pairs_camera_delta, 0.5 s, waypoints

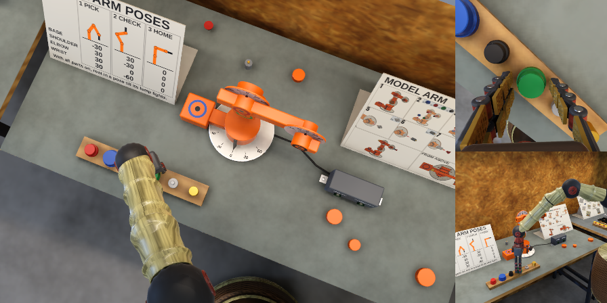R -221 66 1371, -1 16 99, 91 -40 7, 52. Base. Camera 1417, 0 -17 -99

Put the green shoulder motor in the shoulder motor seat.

position x=+0 y=-1 z=+0 grip=-26 | base forward=+0 left=+0 turn_left=+0.0
